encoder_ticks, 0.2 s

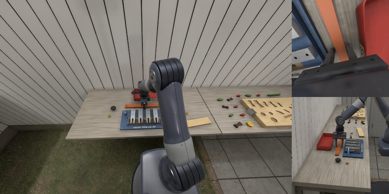R joints -18 46 85 0 49 -72, 510 147 12, 0 0 -100, 100 0 0, 39. Torso joints 499. Base. Camera 20 151 673, 66 -3 -75, -4 -100 0
1843,2569,3019,2048,2607,1228,39,499,0,0,2048

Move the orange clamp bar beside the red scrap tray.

1843,2570,3020,2048,2604,1228,44,499,0,0,2048
